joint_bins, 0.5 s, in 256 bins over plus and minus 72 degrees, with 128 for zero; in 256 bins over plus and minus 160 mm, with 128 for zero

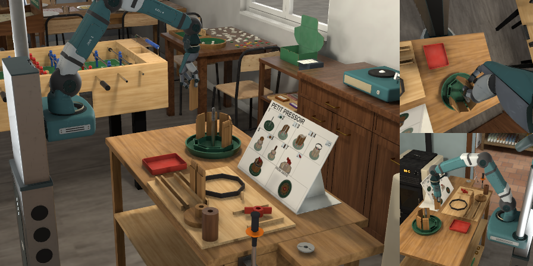R joints -3 26 91 63 -120, 581 -8 1163, 33 -50 -80, -44 67 -60, 0, tips 15 53 116, 16 77 108, 5 41 64. Torso joints 755. Base. Camera -367 -2143 1882, 38 85 -37, 91 -41 0

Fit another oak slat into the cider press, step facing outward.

122 139 130 115 68 0 128 128 128 128 128 128 128 128 128 128 128 128 128
